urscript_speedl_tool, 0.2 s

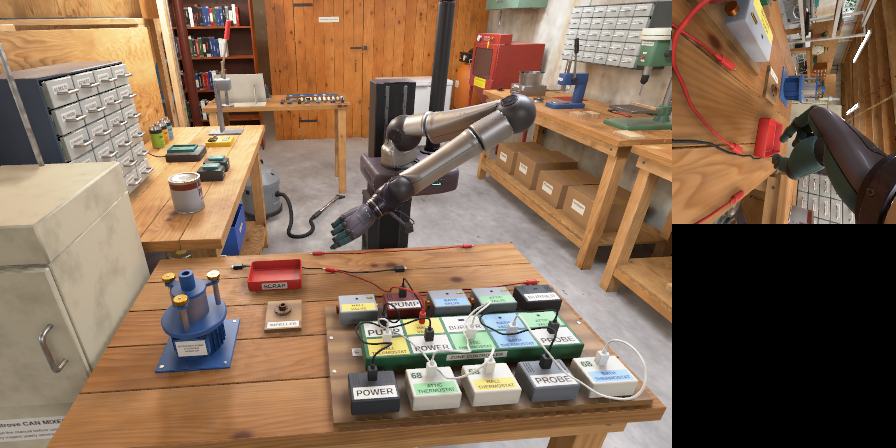R -5 563 989, -66 70 27, -45 -8 -89, 11, tips 15 28 124, 15 65 125, 6 44 74, -10 40 66, -22 39 60. Base. Camera 670, -1 45 89, 100 1 0

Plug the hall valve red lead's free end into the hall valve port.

speedl(in_tool([0.063, -0.022, 0.101, -0.04, -0.20, -0.27]), a=5)
rq_move(224)
set_thumb([0.000, 0.000, 0.000])
set_index([0.000, 0.000, 0.000])
set_middle([0.000, 0.000, 0.000])
set_ring([0.000, 0.000, 0.000])
set_little([0.000, 0.000, 0.000])
set_base([0.000, 0.000, 0.00])
